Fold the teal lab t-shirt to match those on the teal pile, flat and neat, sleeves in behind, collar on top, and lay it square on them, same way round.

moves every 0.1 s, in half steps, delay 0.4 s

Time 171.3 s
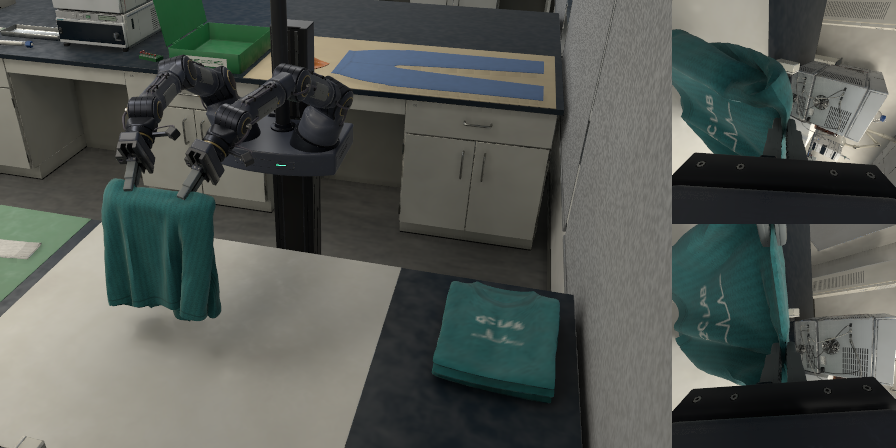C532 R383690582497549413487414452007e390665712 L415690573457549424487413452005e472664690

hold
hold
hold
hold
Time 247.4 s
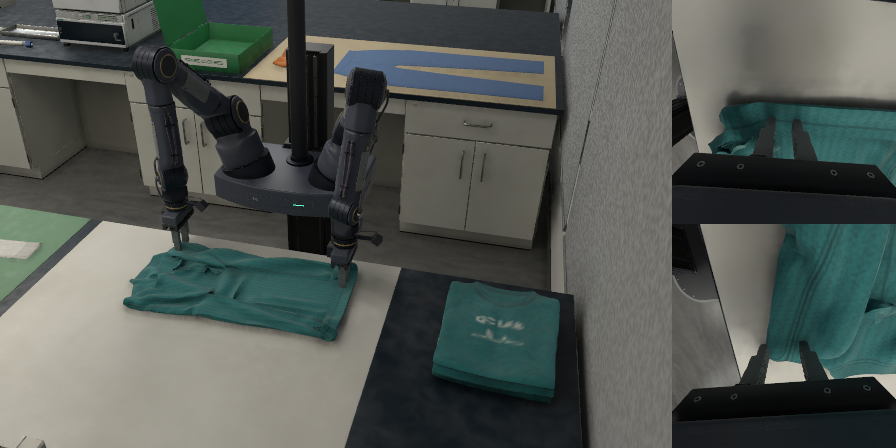C532 R388782663500600500474499404039e385645671 L508781615500600500473500404020e520647632

R501504504
R501504504500502500495
hold
R501504504502500500500
hold
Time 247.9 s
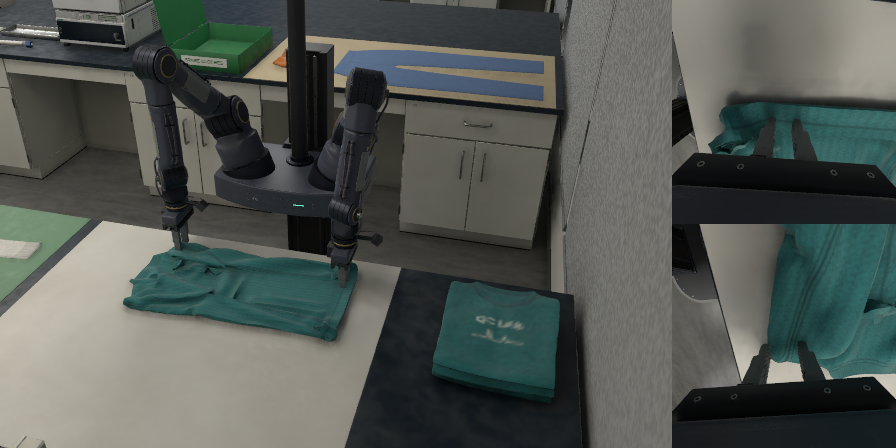C532 R388782663500600499474499404035e385645671 L508781615500600500473500404020e520647632

R501504504502500500494
hold
R500502502
hold
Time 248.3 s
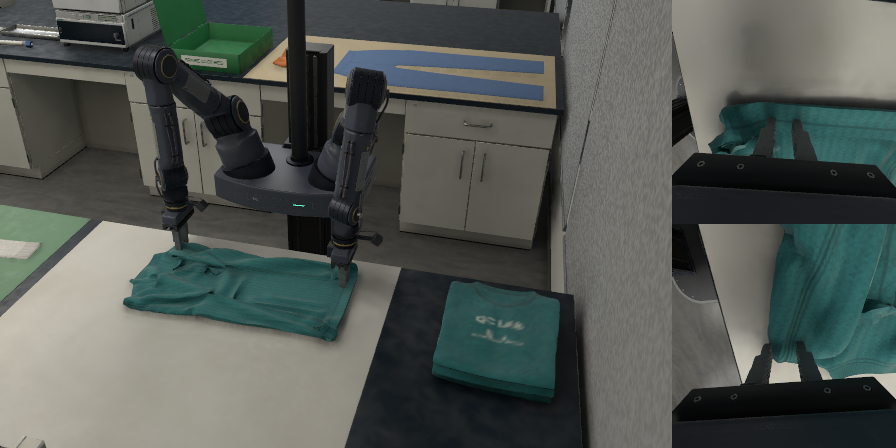C532 R388782663500600499473499404030e385645671 L508781615500600500473500404020e520647632

R501504504500500500495
hold
R501504504
hold
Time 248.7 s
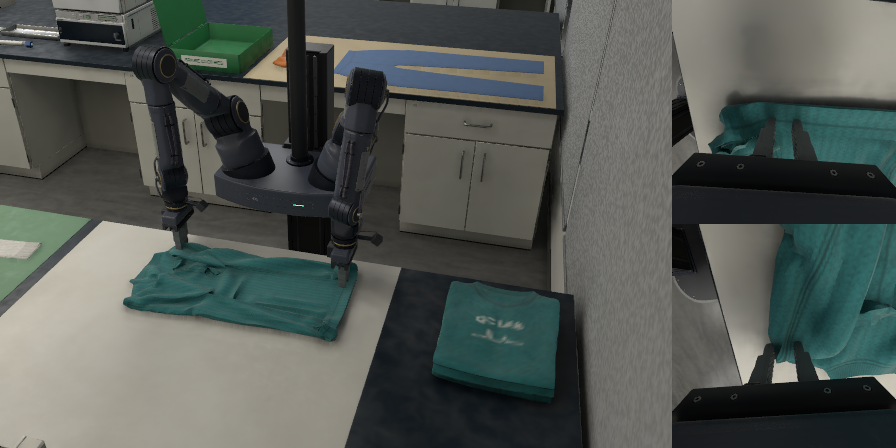C532 R388782663500600500473500404025e385645671 L508781615500600500473500404020e520647632

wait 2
R501504504502500500490
R501504504502500500490
R501504504500500500490
hold
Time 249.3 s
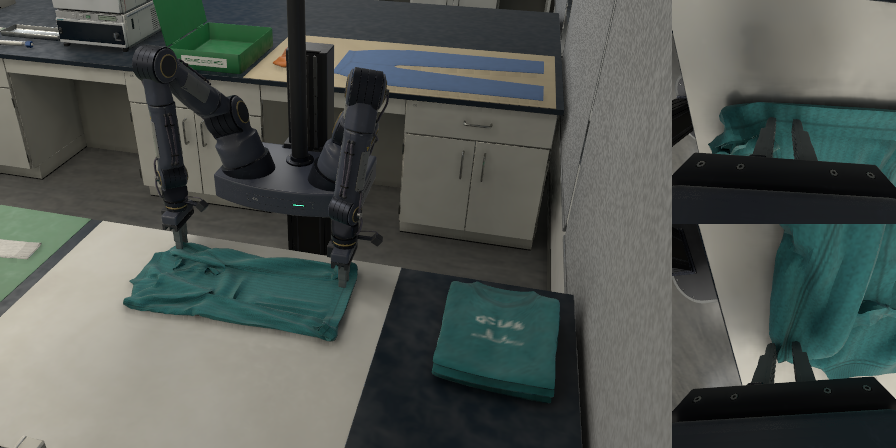C532 R388782663500600499473499404020e385645671 L508781615500600500473500404020e520647632

R501504504500500500494
R501504504502500500494
R501504504502500500494
hold
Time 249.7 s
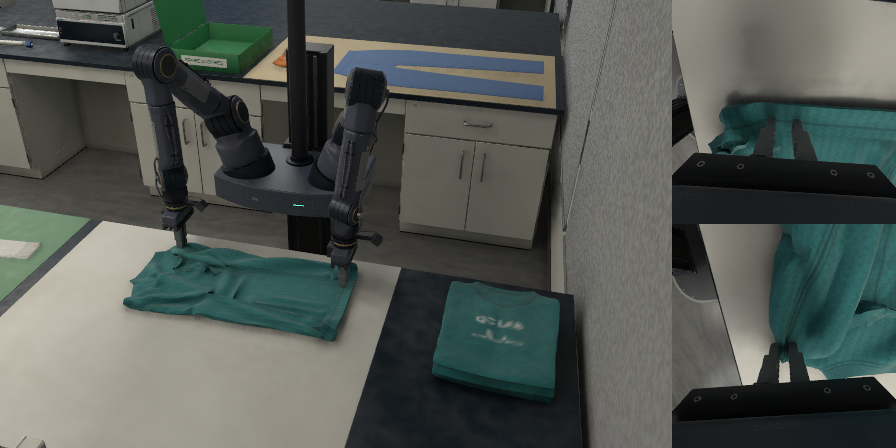C532 R388782663500600499473499404011e385645671 L508781615500600500473500404020e520647632

hold
hold
hold
R500504502500500500490
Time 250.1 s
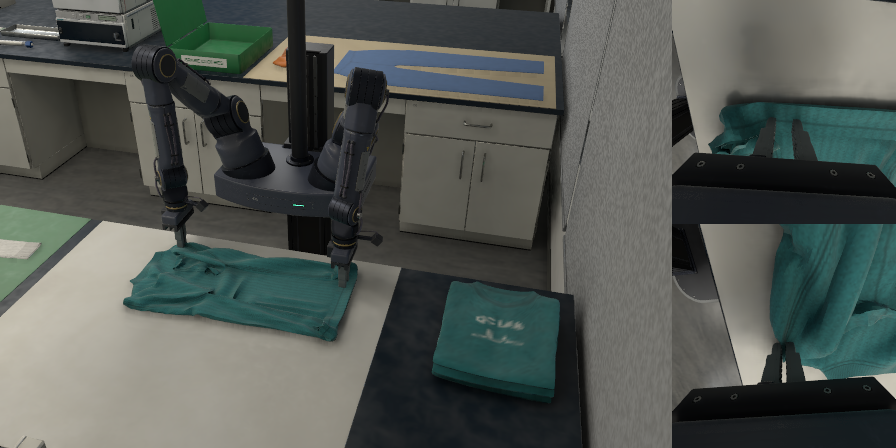C532 R388782663500600500473500404005e385645671 L508781615500600500473500404020e520647632

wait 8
R498502502
R497498505
R495494505
R495492503
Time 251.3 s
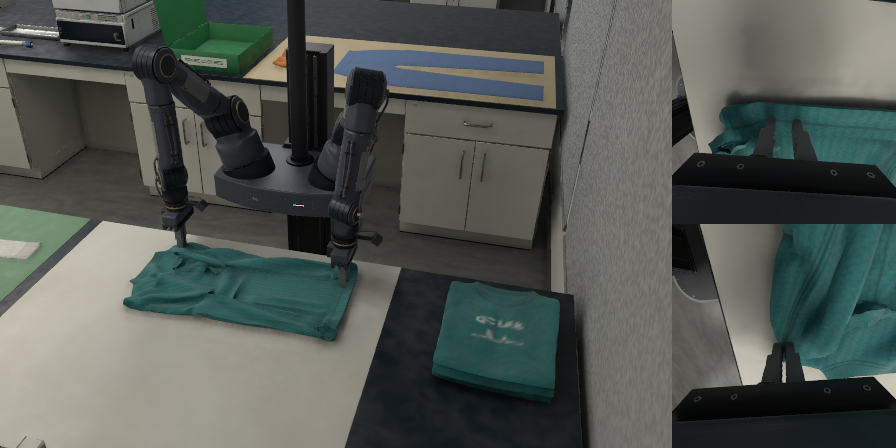C532 R388782663500600500474500404004e385645671 L508781615500600500473500404020e520647632

R496490503
R495490505502502500500
R493490506
R491492504
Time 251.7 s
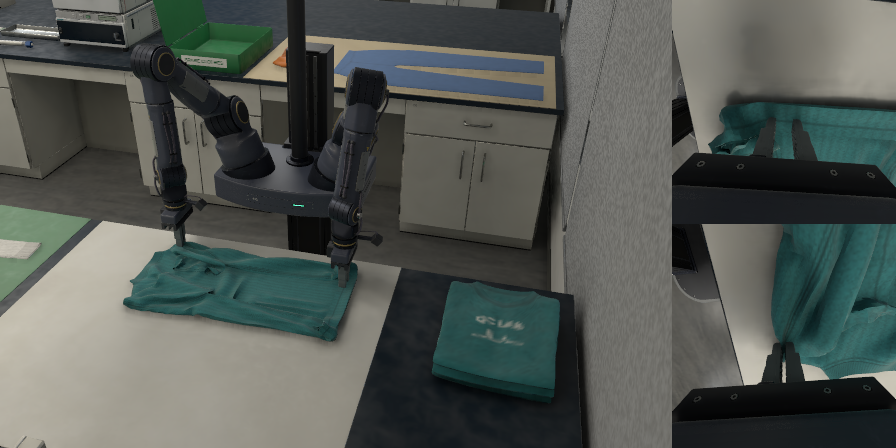C532 R387780663500600500474500404004e383644673 L508781615500600500473500404020e520647632

R491494504
R491498506
R491500504
R491500504
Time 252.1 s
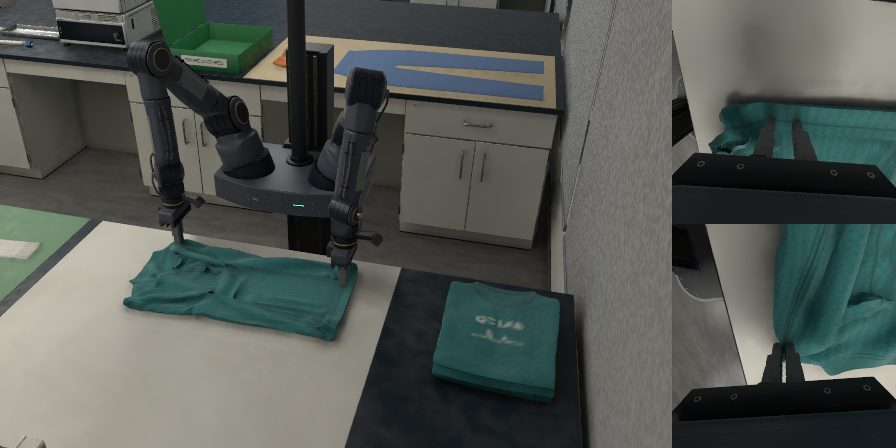C532 R386779664500600500473501404004e380643677 L508781615500600500473500404020e520647632

R489498504
R489498504
R489500504
R489500506
